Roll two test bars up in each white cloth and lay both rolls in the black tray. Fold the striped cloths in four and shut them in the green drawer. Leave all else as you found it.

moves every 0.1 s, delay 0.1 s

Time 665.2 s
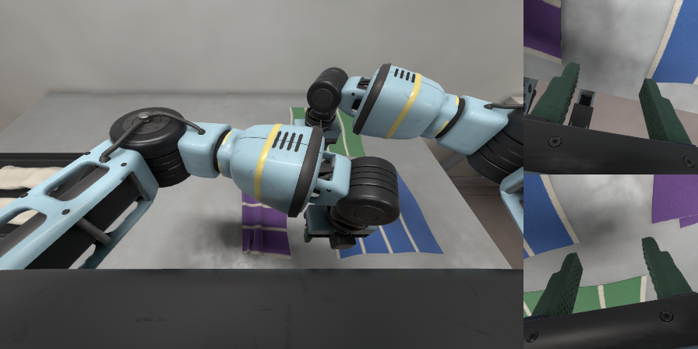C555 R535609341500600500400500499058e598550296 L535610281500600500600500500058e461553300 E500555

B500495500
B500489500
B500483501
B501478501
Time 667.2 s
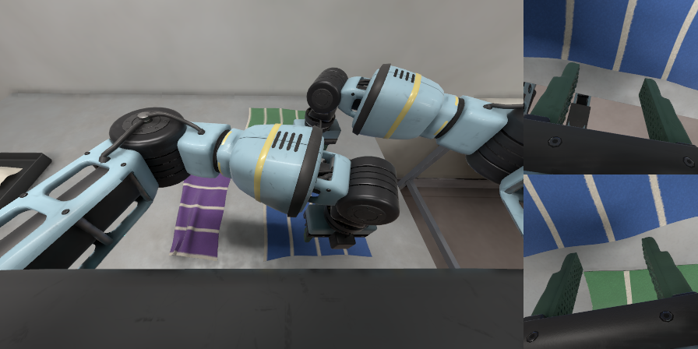C555 R535609341500600500400500499058e597550296 L535610281500600500600500500058e460553300 E500555

hold
hold
hold
R500504500 L501504500
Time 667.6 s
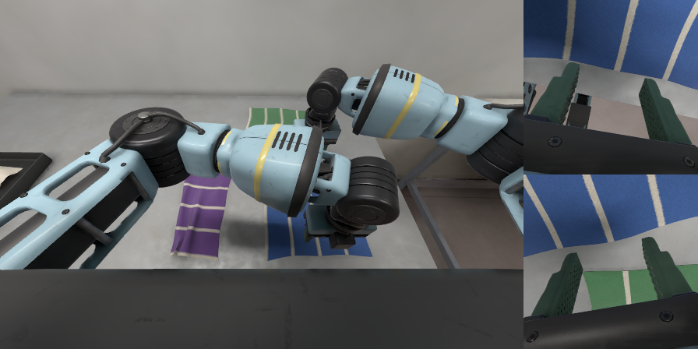C555 R535609341500600500400500499058e597550296 L535610281500600500600500500058e461553300 E500555

R500509500 L502509499
R500516499 L504516499
R501522499500501500500 L505522499
R501525499 L505525499
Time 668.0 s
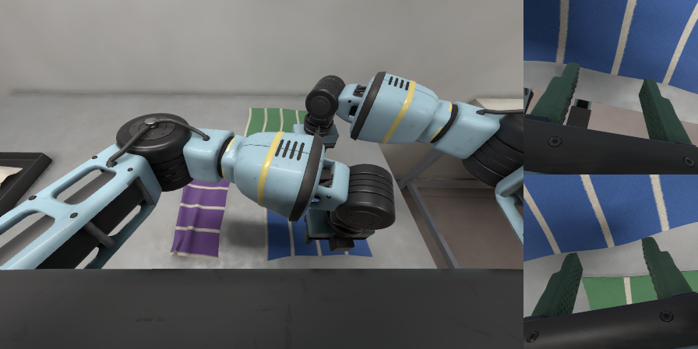C555 R535614341500600500400500499058e597552296 L537615281500600500600500500058e462555299 E500555

R500525499 L505524499
R500521500 L503521499500501500500
R500517500 L501517500
R500511500 L500511500
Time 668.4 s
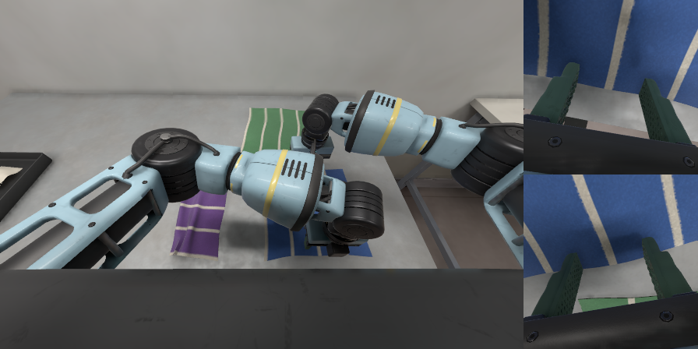C555 R535624341500600500400500500058e597557295 L538625281499600500600501500058e464561298 E500555

R500507500 L500507500
hold
L500501500
hold
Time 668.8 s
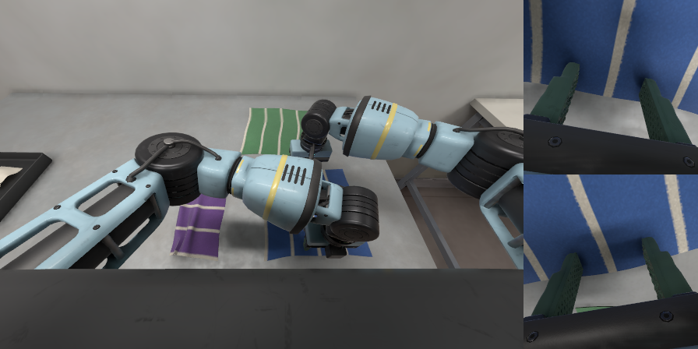C555 R535626341500600500400500500058e596559295 L538627281500600500600500500058e464563297 E500555

hold
R500501500 L500501500
R500502500 L500502500
R500504500 L500503500
R500504500 L500503500
R500504499 L500503500
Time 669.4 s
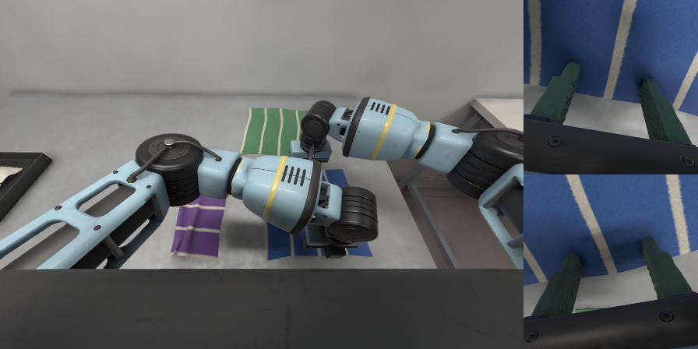C555 R535627341500600500400500500058e596560295 L538628281500600500600500500058e464563297 E500555

R501505499500501500500 L500504500
hold
L500503500
R500504500
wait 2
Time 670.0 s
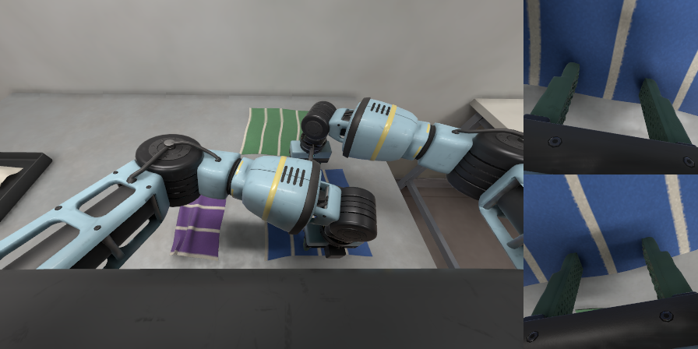C555 R535627341500600500400500501058e596560295 L539628281500600500600500500058e463564297 E500555

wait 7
L499502500500500500500
L500503500
L500503500500500500500
hold
